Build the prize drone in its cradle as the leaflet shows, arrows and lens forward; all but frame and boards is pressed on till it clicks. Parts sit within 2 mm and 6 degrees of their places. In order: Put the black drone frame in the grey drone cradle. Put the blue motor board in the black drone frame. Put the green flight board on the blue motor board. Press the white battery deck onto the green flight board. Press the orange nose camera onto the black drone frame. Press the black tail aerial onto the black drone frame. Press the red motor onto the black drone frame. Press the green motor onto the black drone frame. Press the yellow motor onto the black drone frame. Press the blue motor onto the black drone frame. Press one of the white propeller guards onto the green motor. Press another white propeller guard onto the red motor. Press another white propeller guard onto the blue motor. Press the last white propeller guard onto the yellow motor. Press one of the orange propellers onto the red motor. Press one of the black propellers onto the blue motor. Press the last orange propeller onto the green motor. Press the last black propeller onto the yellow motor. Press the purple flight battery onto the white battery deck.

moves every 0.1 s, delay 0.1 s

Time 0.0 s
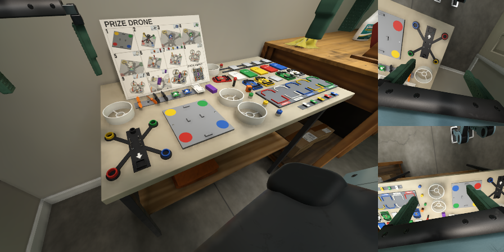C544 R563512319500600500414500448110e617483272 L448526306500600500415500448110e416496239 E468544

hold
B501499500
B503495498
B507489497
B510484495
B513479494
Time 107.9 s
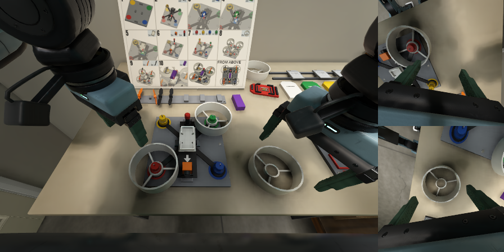C552 R550566279501600500450501587110e625520267 L464562298501600499413501549080e388511277 E500552

R500505500 L463496536501485501487
L463496536500484501500
L463496536500484500487
L462496537501485500500
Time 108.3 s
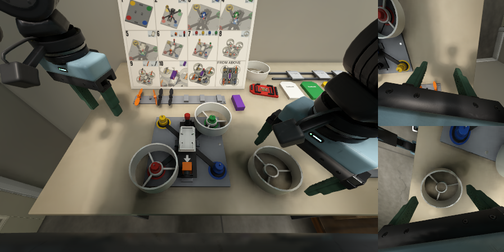C552 R550568279501600500451501587110e625521267 L447560315500600500404501527053e382515273 E500552

L463496536500485501477
L467497532500486501500
L473497527501488500500e501498500
L484498516
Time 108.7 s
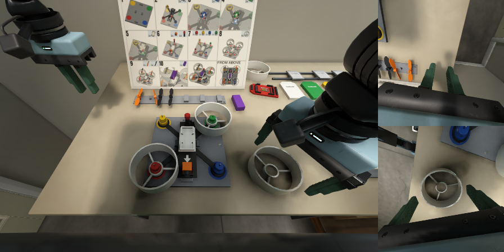C552 R550568279501600500451501587110e625521267 L432558330500600499400501505024e381516272 E500552

hold
R500500500 L501500500500500501500
L501500500
hold
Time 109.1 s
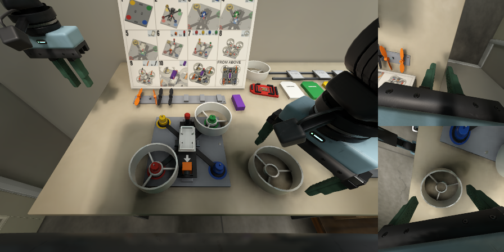C552 R550568279501600500451501587110e625520267 L430558332500600500400500502024e382515273 E500552

R500501500
R499508500500500501500
R499515500
R500516500
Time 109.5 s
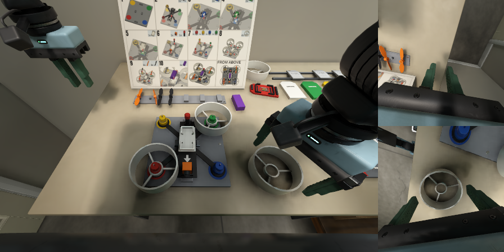C552 R549572279500600500451500587110e626522268 L429558332500600500400500502024e382515273 E500552

R500513500
R500509500
R500505500
hold
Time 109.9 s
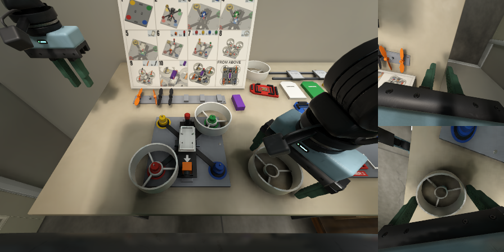C552 R549576279500600500451500587110e626525268 L430558332500600500400500502024e382515273 E500552

hold
R500500500500501500460
R500500500500501500460
R500500500500500500460
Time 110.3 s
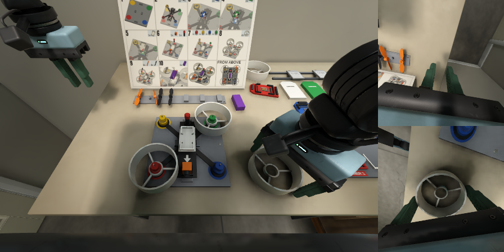C552 R549576279500600500451500587099e626525268 L430558332500600500400500502024e382515273 E500552

R500499500500499500490
R500498500500500500490
R500492500500500500490
R499484500
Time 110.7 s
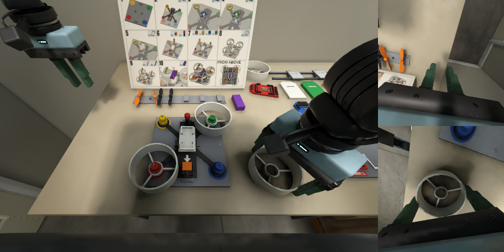C552 R549574279500600500451500587099e626524268 L430558332500600500400500502024e382515273 E500552

R493476500e493484503
R485472501e485477508
R471477500
R458484500
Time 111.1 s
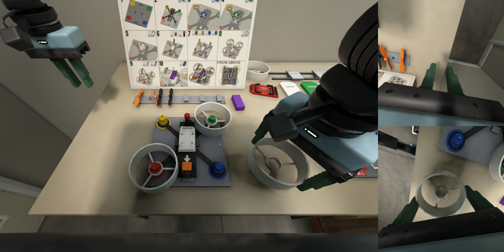C552 R542564279500600500451500587099e619516273 L429558332500600500400500502024e382515273 E500552

R452492500
R453498500500500500500
R460505500e460492520
R469510500e469497514
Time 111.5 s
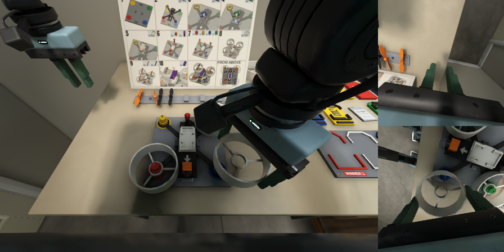C552 R522563280501600500451501587099e599511284 L430558332500600500400500502024e382515273 E500552

R483515500e483503509
R495518500
R500512500
R501506500
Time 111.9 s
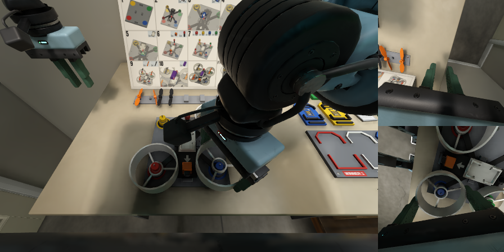C552 R518569280500600500451500587099e595513287 L429558332500600500400500502024e382515273 E500552

hold
R500501500
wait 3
R501501500
R501502501
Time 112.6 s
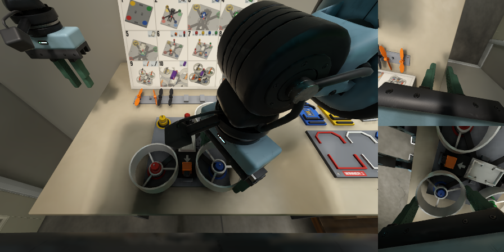C552 R518570280500600500451500587099e595513287 L429558332500600500400500502024e382515273 E500552

R501502501
R500503500
R500504500
R500505500
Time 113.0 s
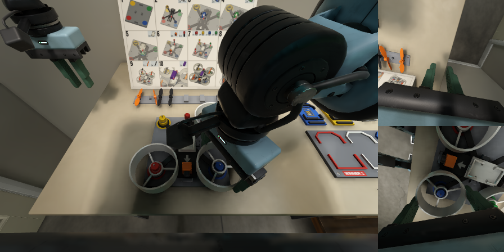C552 R518571280500600500451500587099e595514288 L429558332500600500400500502024e382515273 E500552

R500506500
R500506500
hold
hold
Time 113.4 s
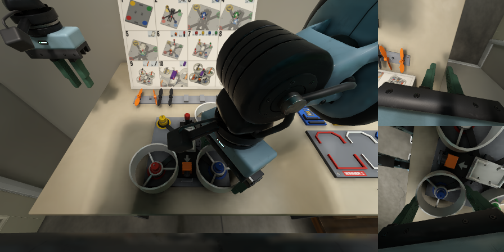C552 R518573280500600500451500587099e595515288 L429558332500600500400500502024e382515273 E500552

R500506500
R500510500
R500510500
R500509500
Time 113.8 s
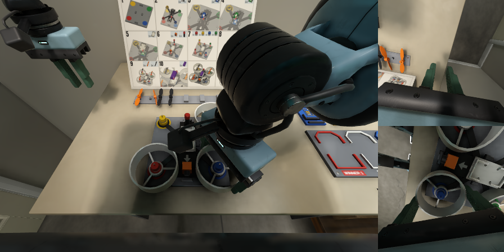C552 R518574280500600500451500587099e595516288 L430558332500600500400500502024e382515273 E500552

R500503500
R500498500
R500497500
hold
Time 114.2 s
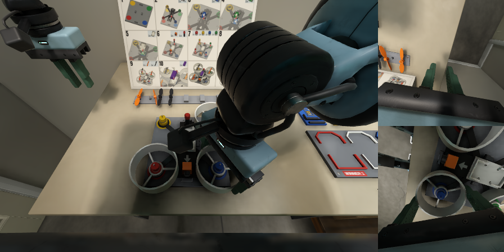C552 R518573280500600500451501587099e595515288 L430558332500600500400500502024e382515273 E500552

hold
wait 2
R500501500500500500511
hold
hold
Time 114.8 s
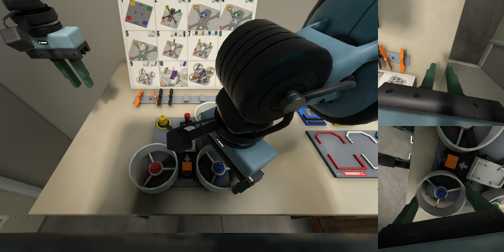C552 R518573280501600499451501587110e595516288 L430558332500600500400500502024e382515273 E500552

hold
R500497500
R500485500
R501474502500501501500e504486493
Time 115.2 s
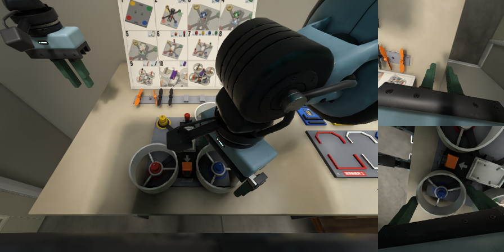C552 R518569280500600500451501587110e595514288 L430558332500600500400500502024e382515273 E500552

R509478512500504503500e516491489
R519488524500507505500
R527495533500510506500
R530498537500512507500
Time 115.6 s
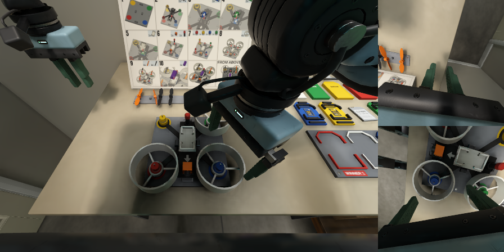C552 R526563289494600500460498592110e606514282 L430558332500600500400500502024e382515273 E500552

R530499539500512507500
R530499539500512507500
R531499539501513507500e525510482
R531499539501512508500
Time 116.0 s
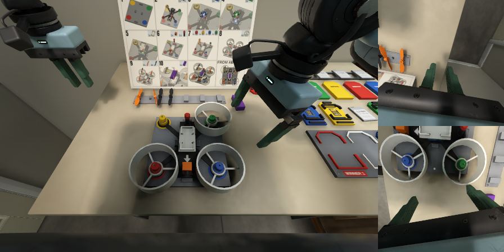C552 R540563306483598502479494597110e619521274 L430558332500600500400500502024e382515273 E500552

R530499539500512508500
R530499539500512507500
R530499539501512507500
R531499539501513507500
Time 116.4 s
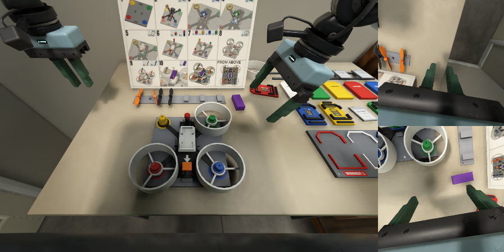C552 R553562323472596506497492600110e625526269 L430558332500600500400500502024e382515273 E500552

R531499540500513507500e505504495
R530498540500512507500
R526498543501512508500
R522499546501512508500
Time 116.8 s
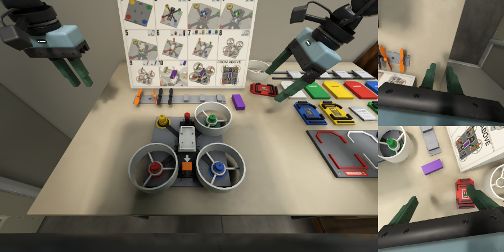C552 R566561341462592513517493598110e626528269 L429557332500600500400500502024e382515273 E500552

R515499548500512507500
R509499551500513507500
R503499552501513507500
R499500550501512507500
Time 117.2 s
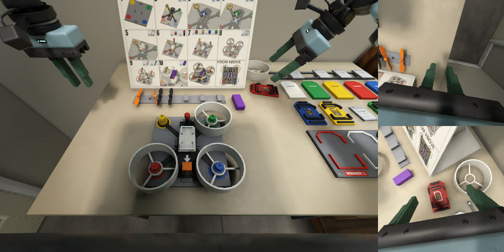C552 R572561363455587521536496593110e616530278 L430557332500600500400500502024e382515273 E500552

R497501546501511506500
R497503542501510506500
R497506533501508505500
R497514519500505503500
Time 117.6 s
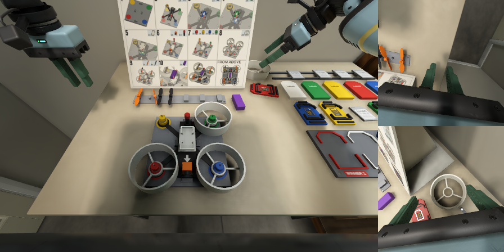C552 R572562380451583528549500587110e601531289 L430557332500600500400500502024e382515273 E500552

R497516509500503501500
R499509504
hold
hold
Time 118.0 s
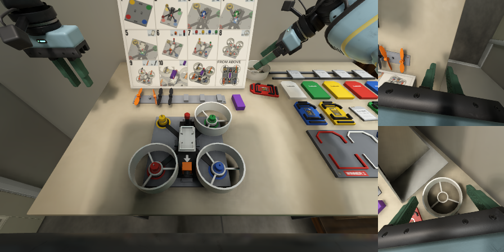C552 R571566383451582529551501586110e598533290 L430557332500600500400500502024e382515273 E500552

R499508499
R499515499501500500500
R500517499
R500514500
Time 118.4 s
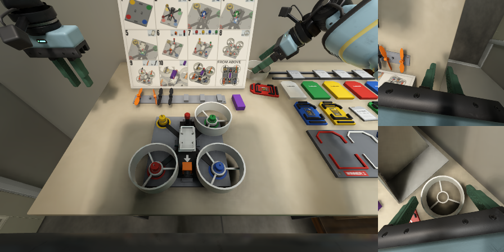C552 R571571382451582530551500586110e601536289 L429557332500600500400500502024e382515273 E500552

R500509500
R500504500
hold
hold
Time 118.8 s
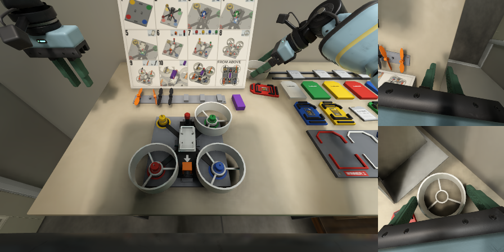C552 R571574382451582530551500586110e601537289 L429557332500600500400500502024e382515273 E500552

R500500500500500500460
R500500500500500500460
R500500500500500500460
R500500500500500500490
R500499500500500500490
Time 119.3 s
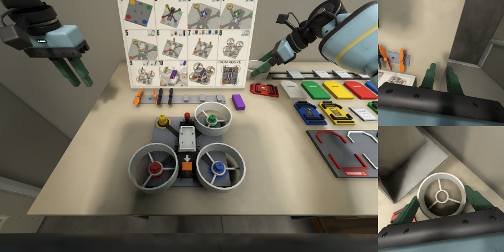C552 R571574382451582530551500586099e601537289 L429557332500600500400500502024e382515273 E500552

R500492500500500500490
R500482500
R500471500500501500500e497482499
R500465497500503500500
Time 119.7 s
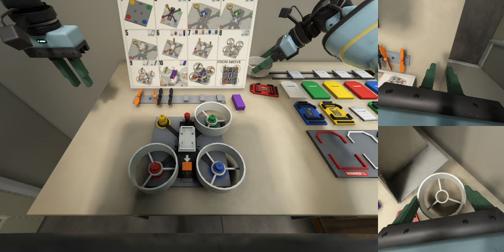C552 R571567382451582530552500585099e600533289 L429557332500600500400500502024e382515273 E500552

R500467487500504500500
R501472476500504500500
R503479467500504500500
R502489460499504501500
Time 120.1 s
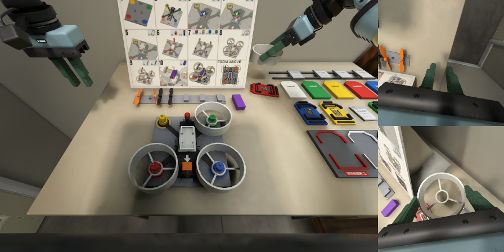C552 R571554373454582534558499582099e613527281 L430557332500600500400500502024e382515273 E500552

R500497455499504501500
R495499452499505501500
R487500453499505500500
R476501457499505500500
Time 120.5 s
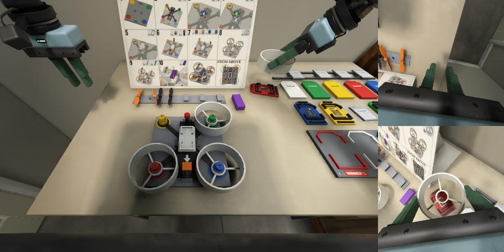C552 R569553353456582537564499577099e628527266 L429557332500600500400500502024e382515273 E500552

R466501464499505500500e508493488
R459500473499504500500
R454500478499504500500
R452501481499505501500
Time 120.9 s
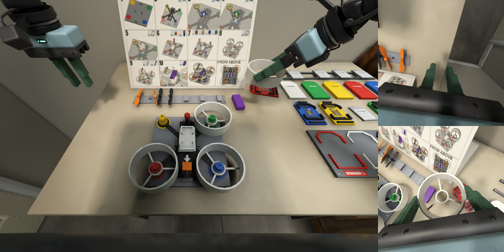C552 R552554340459582540570500572099e628525265 L429558332500600500400500502024e382515273 E500552

R451500482500505501500
R452500482500505500500e479485518
R452500482499505500500
R453500482499505500500
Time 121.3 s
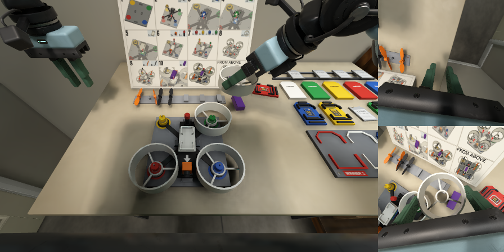C552 R530554333462582543575500566099e619519274 L430558332500600500400500502024e382515273 E500552

R453501482500505500500
R453500483500505500500
R453499483500505501500e461483518
R452499482500505501500e458482516
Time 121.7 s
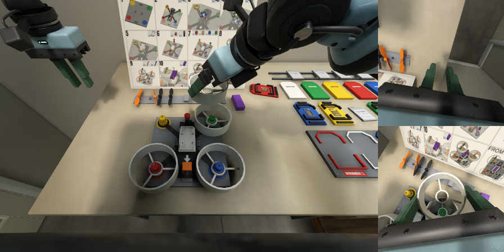C552 R509554325466582546581500559099e603513283 L430558332500600500400500502024e382515273 E500552

R452501482499505500500e453486516
R454504483499505500500e452490514
R458510484500505500500e454493511
R468520487500505500500e463500509
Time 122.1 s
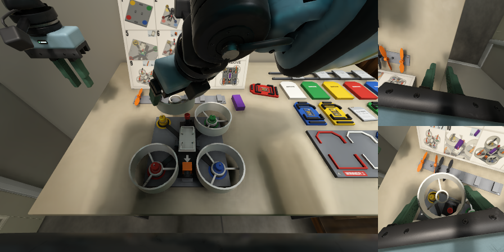C552 R488556318470582548585500553099e582508289 L430558332500600500400500502024e382515273 E500552

R480527492500504500500e475507508
R492526497e488510506
R498520499
R500512499
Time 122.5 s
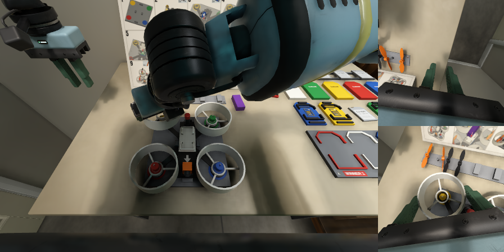C552 R483567316471582550587500549099e575511292 L430558332500600500400500502024e382515273 E500552

R500505499
hold
hold
R500500501
hold
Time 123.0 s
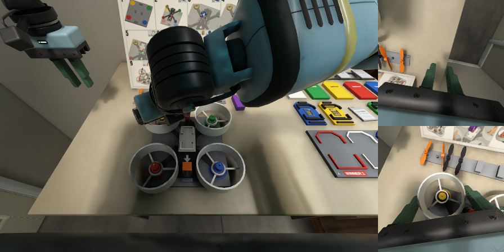C552 R483568316471582550587500550099e575512292 L430558332500600500400500502024e382515273 E500552

R500500500
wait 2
R500501500501500500500
R500502500502500499500
R500504500
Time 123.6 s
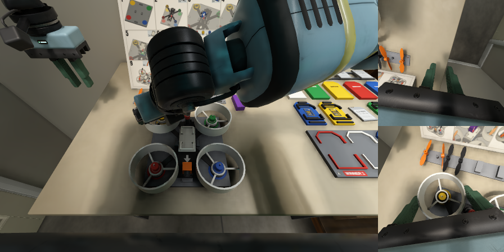C552 R483568316471582550587500550099e575512292 L430558332500600500400500502024e382515273 E500552

R500506500
R501508500
R501507500
hold
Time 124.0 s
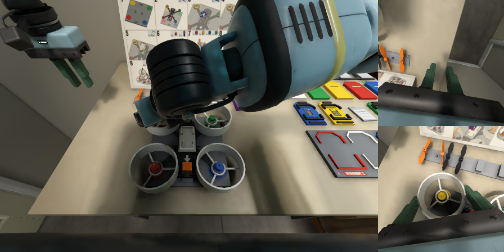C552 R483571316472581551587499550099e575513293 L429558332500600500400500502024e382515273 E500552

R500502500500500500500
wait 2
R500506500
R500510500
R500511499
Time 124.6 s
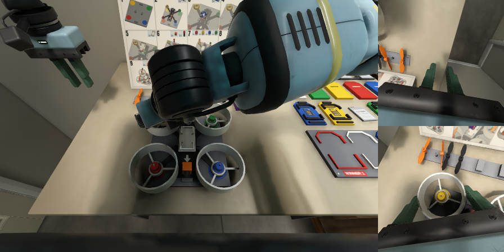C552 R483571316472581552587499550099e575514293 L429558332500600500400500502024e382515273 E500552

R500510499
R500504500
R500499500
R500498500
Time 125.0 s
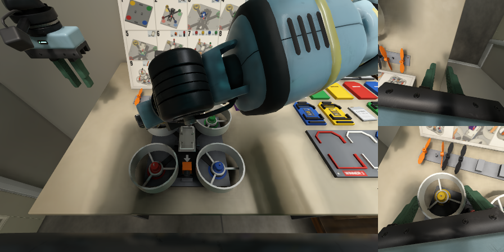C552 R483571316472581552587499550099e575514293 L430558332500600500400500502024e382515273 E500552

hold
hold
hold
R500507500
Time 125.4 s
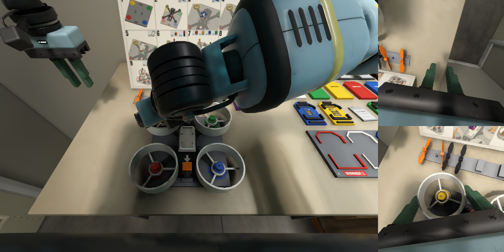C552 R483571316472581551587499550099e575514293 L430558332500600500400500502024e382515273 E500552

R500513500
R500512499e498502501
R501511499
R500504500
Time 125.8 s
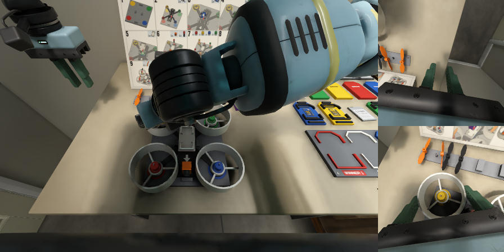C552 R483572316471580553587499550099e575514293 L429558332500600500400500502024e382515273 E500552

R500498500
R500497499
R500497500
hold
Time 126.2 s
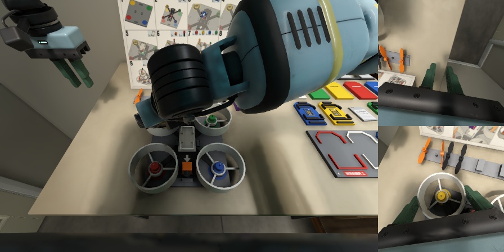C552 R483571316472581551587499550099e575513293 L430558332500600500400500502024e382515273 E500552

hold
hold
R500501500
R500502500500500499511
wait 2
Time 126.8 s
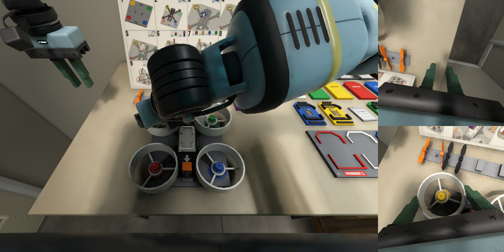C552 R483571316472581552587498549109e574513293 L430558332500600500400500502024e382515273 E500552

hold
R500498500 L503501501
R500485500 L516504505
R502472500500498500500 L531507511
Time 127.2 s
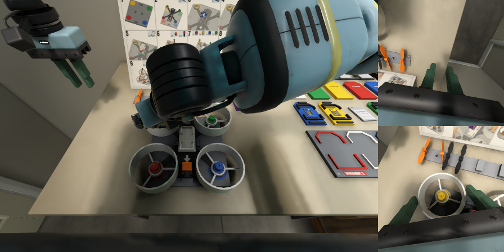C552 R483569316472581551587498549110e575512293 L432559333500600500400500502024e384515274 E500552

R513471502500491497500 L542509514
R525478504499483493494 L546510515
R537486507499477491500e542499489 L546513516e534500522
R545494508499475490486e547505487 L542515515e533501520
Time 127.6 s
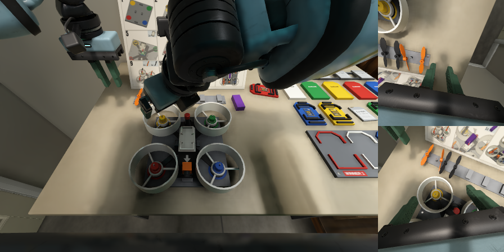C552 R493559317469585543573492568104e587509289 L452563340500600500400500502024e397515285 E500552

R549498509499474490500e546511486 L528518509e521507514
R549500509498473489492e541513486 L513519504e507508506
R550500509499472489500e536513485 L503514501
R550500508499473489491 L500505501
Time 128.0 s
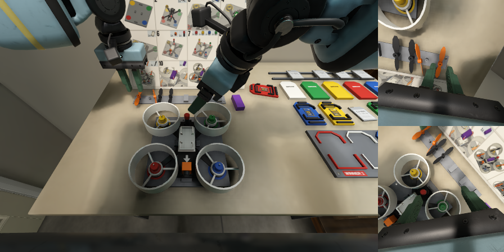C552 R515558321468591528538485591088e606514282 L460570342500600500400500502024e403518289 E500552

R551501508499473489500 L500501500
R551500509499473489492
R551500509499473489500
R552501509499473488492e513502490
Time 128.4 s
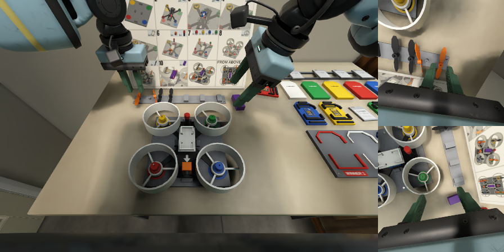C552 R538558324475596514495485599071e616519276 L460571342500600500400500502024e403518289 E500552

R552501510499473488500
R552500510499473488492
R552500510499474489500
R552500510499474489485
